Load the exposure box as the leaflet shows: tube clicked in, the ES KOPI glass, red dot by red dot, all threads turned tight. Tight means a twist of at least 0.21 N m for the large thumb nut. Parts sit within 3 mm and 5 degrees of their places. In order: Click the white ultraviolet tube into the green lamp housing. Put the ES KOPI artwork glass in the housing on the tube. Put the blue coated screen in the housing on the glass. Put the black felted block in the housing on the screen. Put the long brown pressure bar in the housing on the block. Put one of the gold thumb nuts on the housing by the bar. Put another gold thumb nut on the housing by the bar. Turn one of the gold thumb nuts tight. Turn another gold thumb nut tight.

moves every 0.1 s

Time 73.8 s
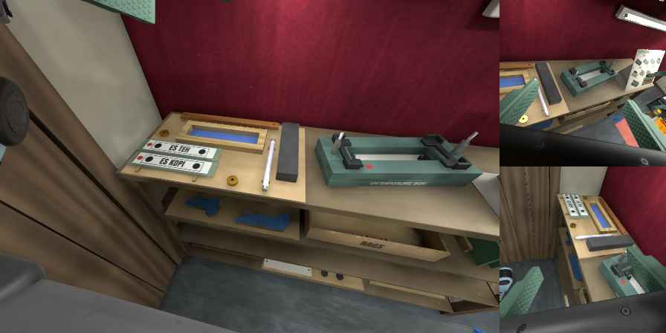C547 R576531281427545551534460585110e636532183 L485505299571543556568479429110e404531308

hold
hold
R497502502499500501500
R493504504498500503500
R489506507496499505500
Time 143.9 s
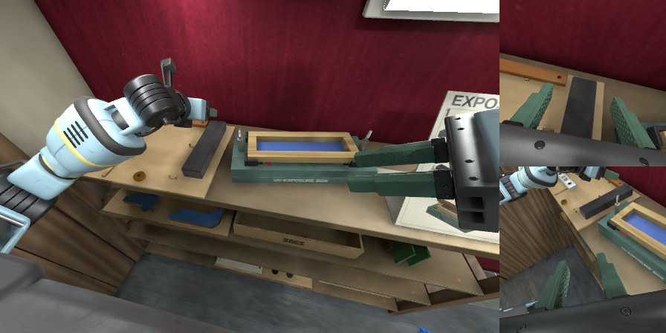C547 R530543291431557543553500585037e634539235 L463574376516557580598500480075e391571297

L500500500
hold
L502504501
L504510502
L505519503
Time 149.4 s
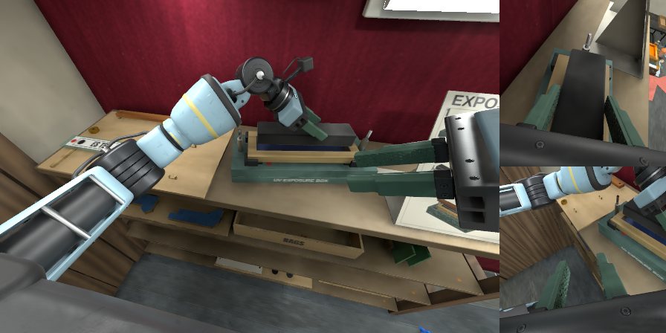C547 R530543291431558543553500585037e634539235 L545572351581558497497500400058e441566310

L499506501
L499505500
hold
hold
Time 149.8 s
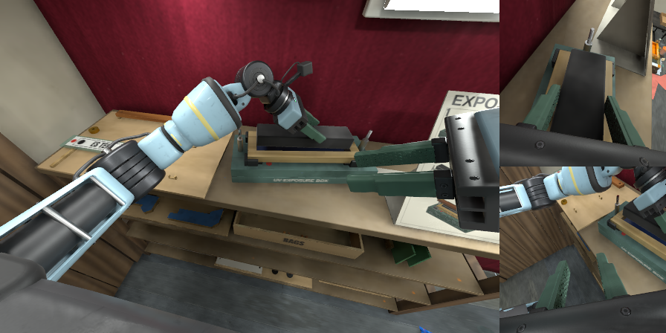C547 R530543291431558543553500585037e634539235 L545574352581559497497500400058e441566310

L500499500
hold
L500501500501499501500
L501502500501499502500
L501503500501499502500
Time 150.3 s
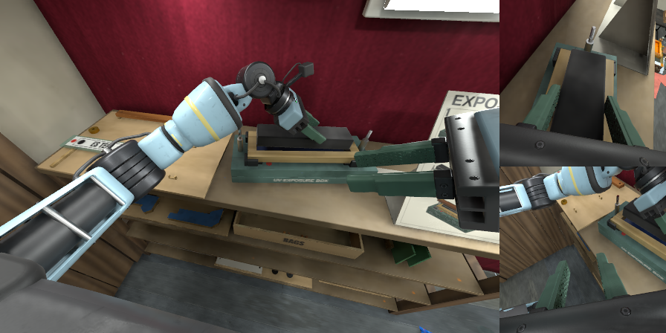C547 R530543291431558543553500585037e634539235 L545575352580560499498501400058e441566310

L501503499500499502500
L502503499498500501500
L503502499496500500500
L502501500495500498500
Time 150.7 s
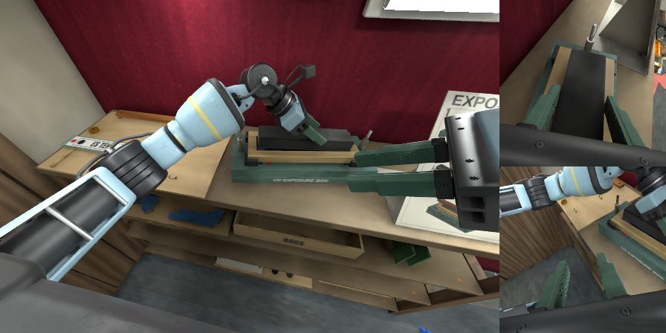C547 R530543291431558543553500585037e634539235 L546576352579561497499497400058e443566310

L500501500496500497500
L499502500
L499501500499500498500
L500500501
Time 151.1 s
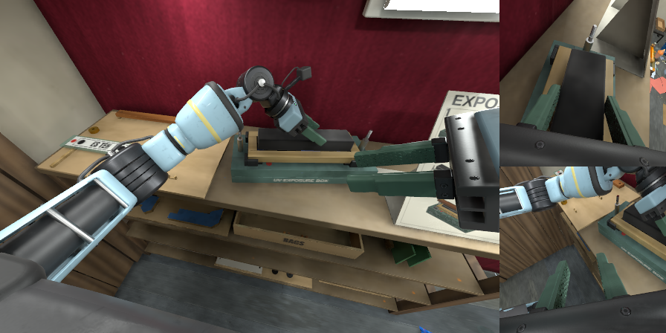C547 R530543291431558543553500585037e634539235 L546577352581558495498494400058e442567310

L500500502
L500500502500501500500
L500500502501501500500
L500500501503500499500
